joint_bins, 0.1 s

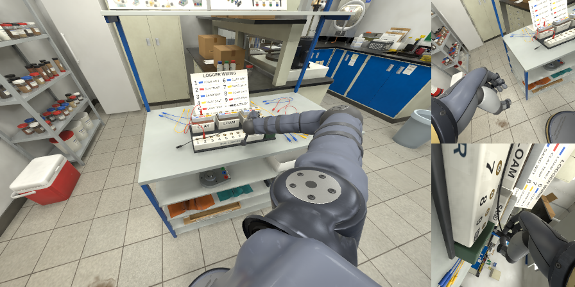R joints 68 89 -96 93 6 -68 35, 410 -751 104, -29 -89 -35, 95 -30 -4, 0, tips 18 36 106, 19 56 108, 7 45 63, -10 43 56, -22 42 51. L joints 80 60 -53 107 99 -77 23, 500 201 303, -17 -30 -94, -87 50 0, 26, tips 15 -26 124, 21 -67 125, 4 -67 125, -12 -68 122, -28 -70 109. Torso joints 712. Base. Head -46 42. Camera 108 -60 570, 52 -53 -67, -72 -70 0

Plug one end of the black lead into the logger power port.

125 125 126 126 123 125 129 0 128 128 128 128 128 128 128 128 128 128 128 128 128 128 128 128 128 128 128 128 128 128 68 128 128 128 128 128 128 128 128 128 128 128 128 128 128 128 128 128 128 128 128 128
